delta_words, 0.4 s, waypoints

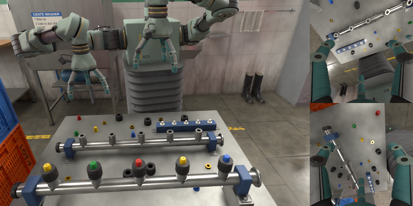R -271 333 717, 0 100 0, 66 0 75, 138, tips 0 -78 147, 67 38 147, -67 38 147. L 9 211 663, 0 100 0, -98 0 -20, 139, tips 0 78 147, 67 -39 147, -67 -39 147. Base. Camera 549, -1 49 87, 100 1 0

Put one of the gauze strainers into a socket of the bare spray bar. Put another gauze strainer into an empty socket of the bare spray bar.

R right 62 down 31 away 1 cw 4 close 32t500514500i483491500m517491500 L right 50 down 57 away 15 ccw 5 close 33t500486500i483510500m517510500 B500500500
